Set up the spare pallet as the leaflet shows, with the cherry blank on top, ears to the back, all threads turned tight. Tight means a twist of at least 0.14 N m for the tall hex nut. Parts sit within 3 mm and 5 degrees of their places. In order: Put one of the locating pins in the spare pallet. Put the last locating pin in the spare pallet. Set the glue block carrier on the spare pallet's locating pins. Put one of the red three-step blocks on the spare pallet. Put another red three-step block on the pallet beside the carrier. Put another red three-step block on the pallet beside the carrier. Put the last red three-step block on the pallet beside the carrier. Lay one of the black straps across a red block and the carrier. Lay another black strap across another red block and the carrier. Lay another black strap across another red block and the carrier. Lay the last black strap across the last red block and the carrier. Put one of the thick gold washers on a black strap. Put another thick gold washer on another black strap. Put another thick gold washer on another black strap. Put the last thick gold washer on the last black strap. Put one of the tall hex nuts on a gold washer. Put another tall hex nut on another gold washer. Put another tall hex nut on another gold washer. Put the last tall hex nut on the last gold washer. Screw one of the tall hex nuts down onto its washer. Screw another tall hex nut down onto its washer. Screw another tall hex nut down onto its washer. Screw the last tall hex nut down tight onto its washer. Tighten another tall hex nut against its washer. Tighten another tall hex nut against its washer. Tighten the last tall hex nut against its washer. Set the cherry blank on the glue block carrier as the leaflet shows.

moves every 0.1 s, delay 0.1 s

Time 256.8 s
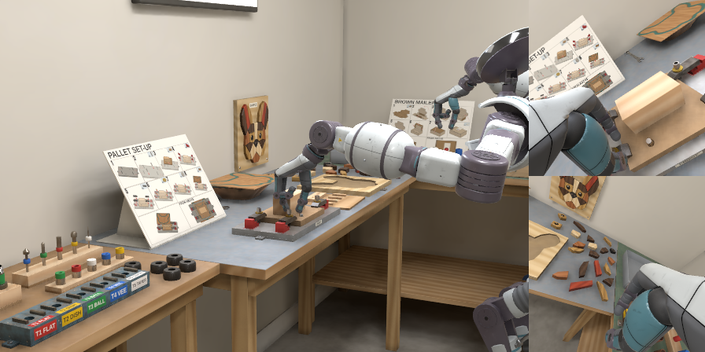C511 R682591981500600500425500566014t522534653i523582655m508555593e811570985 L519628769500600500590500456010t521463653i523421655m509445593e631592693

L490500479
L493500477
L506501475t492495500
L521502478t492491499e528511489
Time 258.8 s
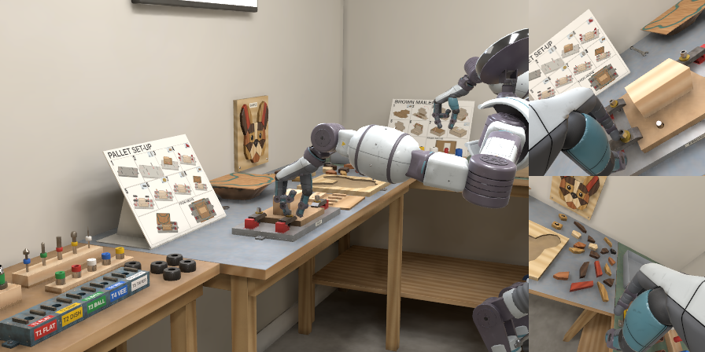C511 R681591981500600500425500566014t522534653i523582655m508555593e811570985 L519629760499600500590501457011t520463653i523417656m509445593e638594691

L495501525i502511498
L477499520i501509498
L475500505i500502500e477495510
L484502488i499499500e494502503
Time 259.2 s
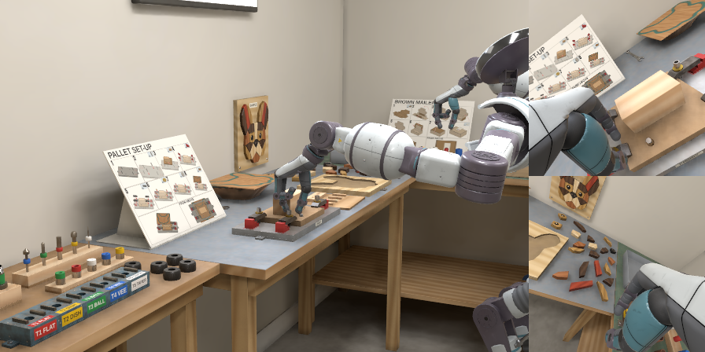C511 R682591981500600500425500566014t522534653i523582655m508555593e811570985 L517629769499600500590500457009t521463653i524422654m509445593e631591693

L489500479
L492499476i500499500
L506501474t492497499
L521502476t491492498e528510489
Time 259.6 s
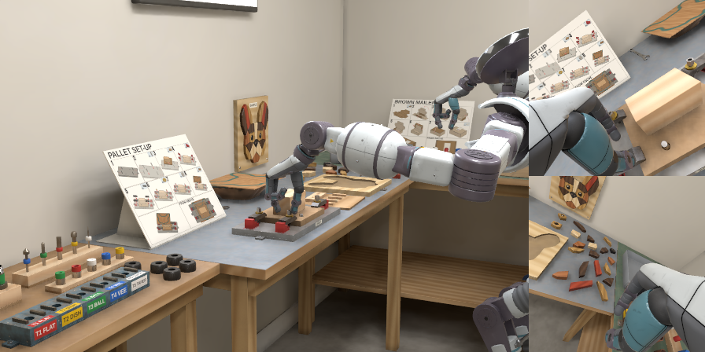C511 R682591982500600500425500566014t522534653i523582655m508555593e811570985 L512629765500600500590500457017t530471655i523421655m509445593e630592694

L524502494t496497499
L516499512t498499500
L511499521
L509500524
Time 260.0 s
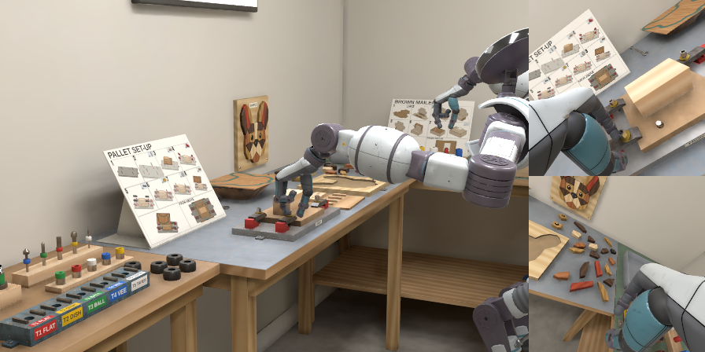C511 R681591981500600500425500566014t522534653i523582655m508555593e811570985 L519629759499600500590501457010t521463653i523420655m509445593e638594691

L495500525i502511498e483498507
L477499520i501509499
L474500505i500502500
L484503488i500499500
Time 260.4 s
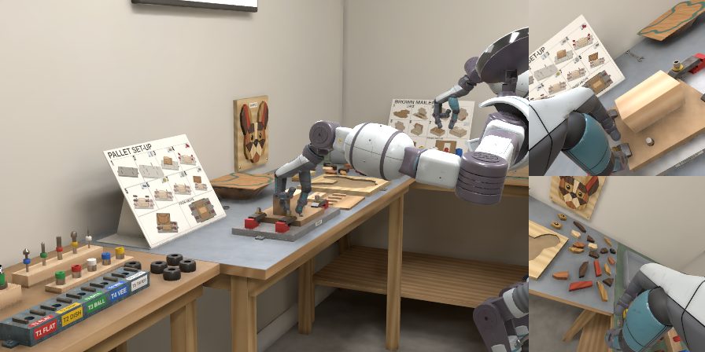C511 R682591981500600500425500566014t522534653i523582655m508555593e811569984 L517629769499600500590500457009t521463653i524422654m509445593e631592693

L490500479
L492499476
L506500474t492497499e517508493
L521502477t491491498e528511489
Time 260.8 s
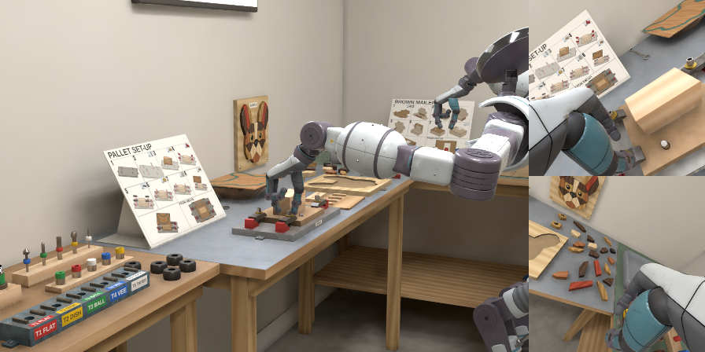C511 R682591982500600500425500566014t522534653i523582655m508555593e812569984 L512629764500600500590500457017t529470655i524421654m509445593e630591694

L524502494t497497499e522510492
L516499512t499499500
L511500521
L509500525
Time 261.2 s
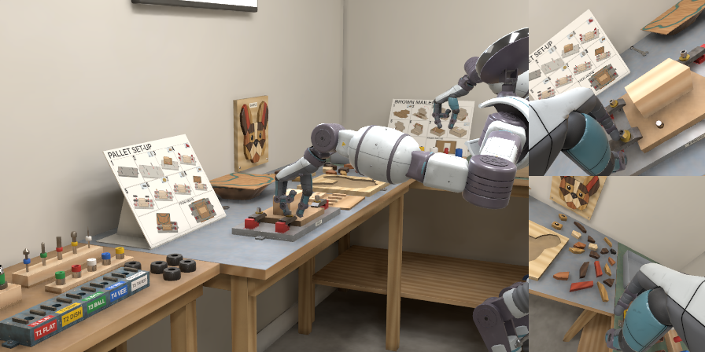C511 R681591981500600500425500566014t522534653i523582655m508555593e811569985 L519629760499600500590501457011t521463653i523418655m509445593e638595691

L495499526i501510499
L477498520i501509499e471494512
L475501505i500502500
L484504488i500499500
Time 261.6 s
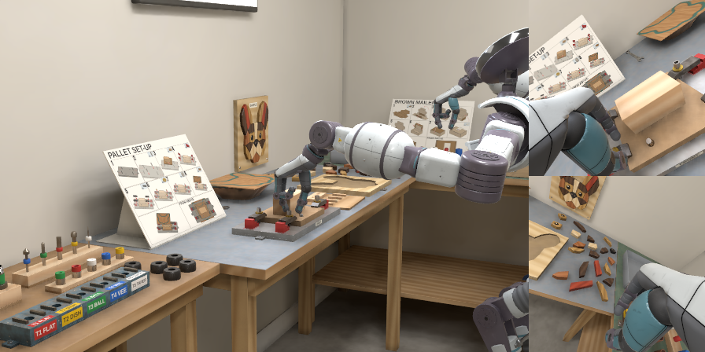C511 R682591981500600500425500566014t522534653i523582655m508555593e811570985 L517629770499600500590500457009t521463653i523421655m509445593e631592693

L490501479
L489499477t494500500
L490500483t492498500
Lt491492498
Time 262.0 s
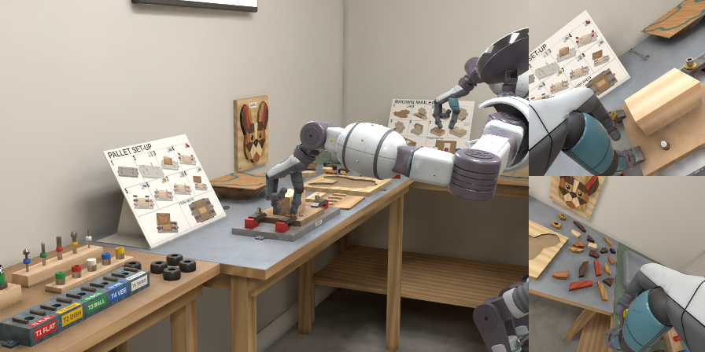C511 R682591982500600500425500566014t522534653i523582655m508555593e811570985 L512629765500600500590500457018t532471655i523421655m509445593e630591694

L497502499t494494498
Lt497498499
Lt499500500
hold
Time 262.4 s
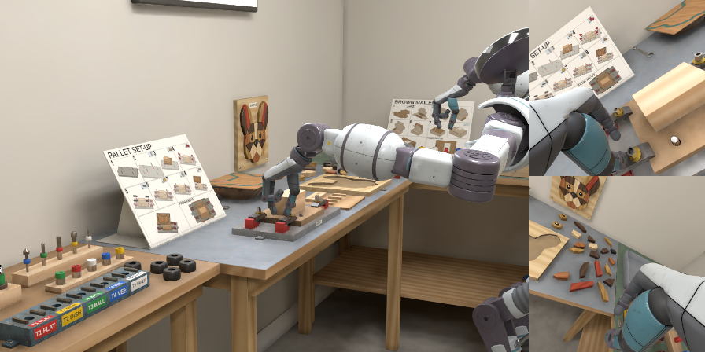C511 R681591981500600500425500566014t522534653i523582655m508555593e811570985 L510629762500600500590500457009t520462653i523421655m509445593e629591694

hold
L500500500
hold
hold
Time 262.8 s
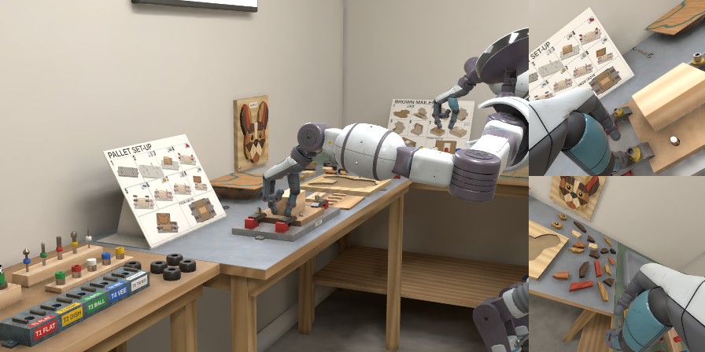C511 R681591981500600500425500566014t522534653i523582655m508555593e811570985 L510629762500600500590500457009t521463653i523421655m509445593e630591694

hold
hold
L516501490e517507493
L530501484e530510488
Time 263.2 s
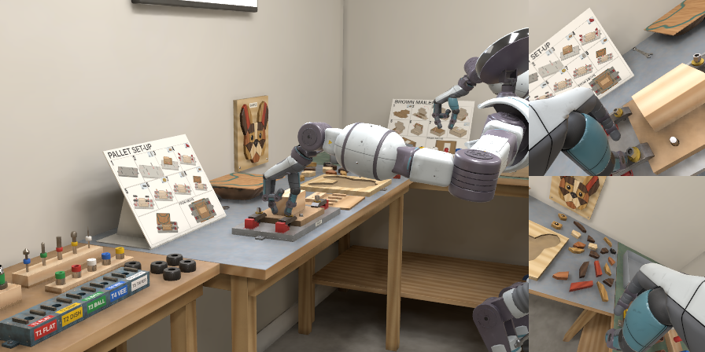C511 R681591981500600500425500566014t522534653i523582655m508555593e811570985 L510629762500600500590500456009t521463653i523421655m509445593e630591694

L529500494e524509491
L516500511
L509501521
L508500527
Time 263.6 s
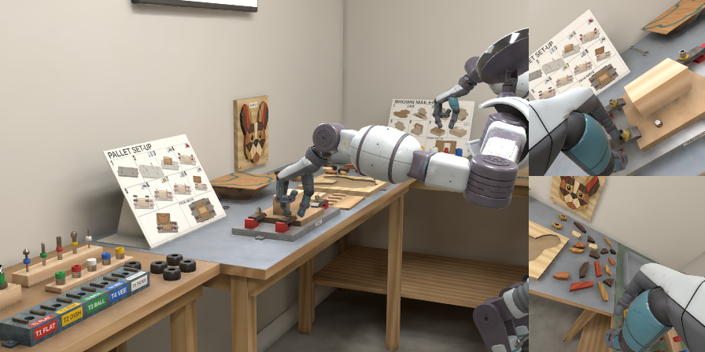C511 R682591981500600500425500566014t522534653i523582655m508555593e811570985 L520629759499600499590501457011t521463653i523418655m509445593e638594691

L496498531i501509498
L479497523i502512498e472493511
L476501505i500503499e479498509
L483504487i500500501
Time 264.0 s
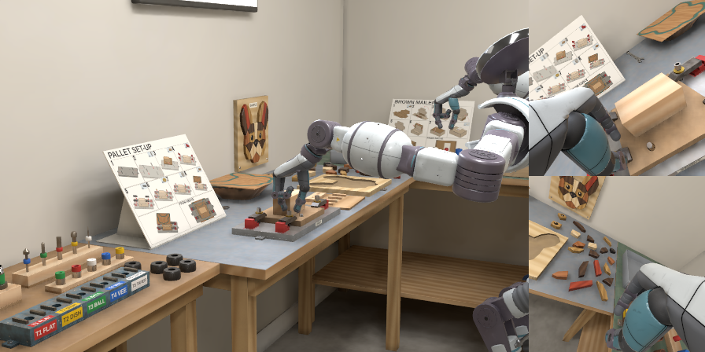C511 R682591982500600500425500566014t522534653i523582655m508555593e811570985 L516628770500600499590500457009t521463653i524422654m509445593e632592693

L489501479
L492499477
L506500475t492497500i500499500
L521503478t492493499e528509489
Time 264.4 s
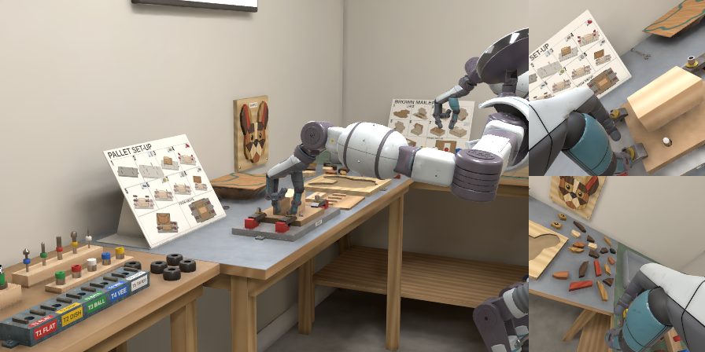C511 R682591981500600500425500566014t522534653i523582655m508555593e811570985 L512628763500600500590500457013t524467654i523421655m509445593e630592694

L524502494t498498500e522509492
L516500512e506503498
L511499521t501500500e499498500
L509499526i501504499e495499502
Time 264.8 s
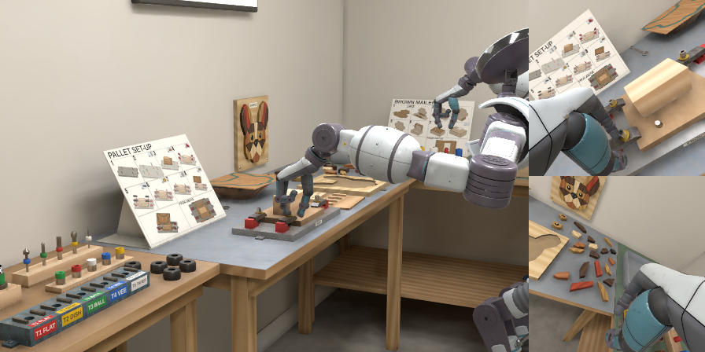C511 R681591981500600500424500566014t522534653i523582655m508555593e811570985 L520629760499600500591501458013t520463654i522414656m509445593e638594691

L495498527i502512498e482495507
L478498521i501512498e472491511
L476502505i500503500e478493509
L484504488i500499500e494500503
